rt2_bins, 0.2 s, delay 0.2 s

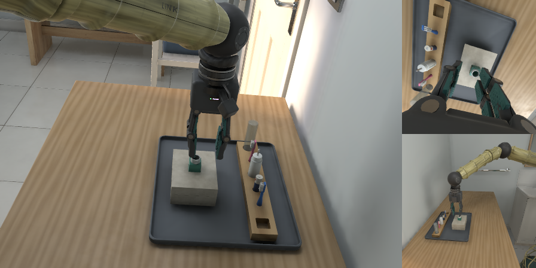R 842 145 115, 0 0 -100, -98 -17 0, 40. Base. Camera 884 -496 582, -7 82 -57, 98 15 10

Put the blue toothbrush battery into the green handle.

0 161 128 128 128 128 128 195 128 128 128
